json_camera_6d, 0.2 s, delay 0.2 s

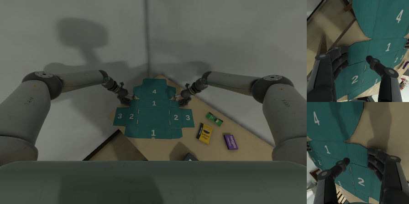R 182 -2 885, -49 46 74, 87 29 40, 44, tips 0 -30 144, 23 32 147, 0 32 147, -23 32 147. L -170 -10 890, 50 48 72, 87 -25 -43, 44, tips 0 30 145, 23 -31 147, 0 -32 147, -23 -32 147. Base. Head 0 57. Camera 774, 0 -54 -84
{"right": {"position": [0.182, -0.002, 0.885], "rotation": [0.033, -0.837, 0.545, 0.870, 0.293, 0.397], "gripper": 0.044, "thumb": [0.000, -0.030, 0.144], "index": [0.023, 0.032, 0.147], "middle": [0.000, 0.032, 0.147], "ring": [-0.023, 0.032, 0.147]}, "left": {"position": [-0.170, -0.010, 0.890], "rotation": [0.029, -0.839, 0.543, 0.867, -0.249, -0.431], "gripper": 0.044, "thumb": [0.000, 0.030, 0.145], "index": [0.023, -0.031, 0.147], "middle": [0.000, -0.032, 0.147], "ring": [-0.023, -0.032, 0.147]}, "base": [0.000, 0.000, 0.000], "head": [0.000, 0.995]}

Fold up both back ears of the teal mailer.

{"right": {"position": [0.173, -0.014, 0.865], "rotation": [0.029, -0.836, 0.548, 0.863, 0.297, 0.408], "gripper": 0.031, "thumb": [0.000, -0.030, 0.144], "index": [0.023, 0.028, 0.147], "middle": [0.000, 0.027, 0.147], "ring": [-0.023, 0.027, 0.146]}, "left": {"position": [-0.161, -0.022, 0.869], "rotation": [0.031, -0.838, 0.545, 0.860, -0.255, -0.441], "gripper": 0.031, "thumb": [0.000, 0.030, 0.145], "index": [0.023, -0.028, 0.147], "middle": [0.000, -0.027, 0.147], "ring": [-0.023, -0.028, 0.146]}, "base": [0.000, 0.000, 0.000], "head": [0.000, 0.994]}
